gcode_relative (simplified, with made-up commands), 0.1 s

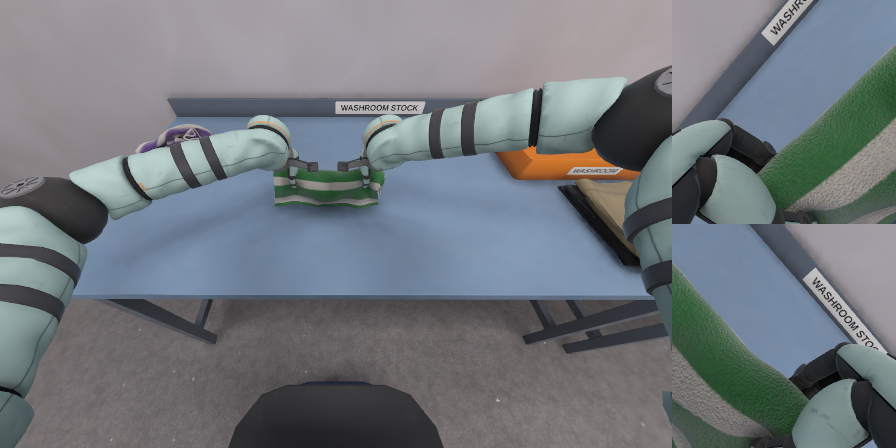R 643 -75 880, 4 1 -100, 100 1 4, 23, tips 13 19 105, 17 54 106, 3 55 106. L 642 108 880, 4 0 -100, -100 -1 -4, 18, tips 13 -19 105, 18 -51 106, 4 -50 106. Base. Head 0 40. Camera 191 0 1279, 60 0 -80, 0 -100 0

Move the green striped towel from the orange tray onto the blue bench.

T1 G91 G1 X-2.2 Y-0.4 Z-1.5 A-0.3 B-0.4 C0.0 S8.1
T2 G91 G1 X-1.6 Y0.2 Z-1.8 A0.0 B-0.7 C0.0 S3.6
